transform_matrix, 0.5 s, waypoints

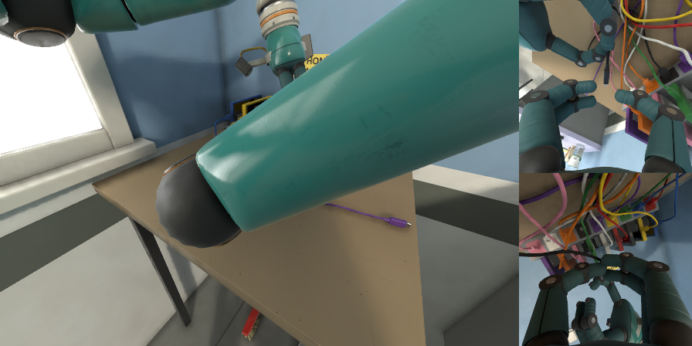R 493 188 103, 95 22 -21, -14 93 33, 0, tips 0 -7 129, 12 3 130, -12 4 131. L 517 141 142, -8 -34 -94, 87 43 -23, 23, tips 0 21 129, 12 -19 131, -12 -20 131. Base. Head 29 32. Camera 187 43 252, 74 40 -53, 48 -88 0
right matrix: -0.268 -0.144 0.953 0.493 0.283 0.933 0.221 0.188 -0.921 0.329 -0.210 0.103; gripper: 0.000; thumb: 0.000 -0.007 0.129; index: 0.012 0.003 0.130; middle: -0.012 0.004 0.131
left matrix: -0.478 0.875 -0.082 0.517 0.840 0.427 -0.336 0.141 -0.259 -0.229 -0.938 0.142; gripper: 0.023; thumb: 0.000 0.021 0.129; index: 0.012 -0.019 0.131; middle: -0.012 -0.020 0.131
base: 0.000 0.000 0.000
head: 0.498 0.562

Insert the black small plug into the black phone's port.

right thumb: 0.000 0.002 0.123; index: 0.012 -0.003 0.126; middle: -0.012 -0.004 0.126
left matrix: -0.504 0.843 -0.185 0.507 0.839 0.428 -0.335 0.152 -0.203 -0.324 -0.924 0.110; thumb: 0.000 0.020 0.130; middle: -0.012 -0.019 0.131
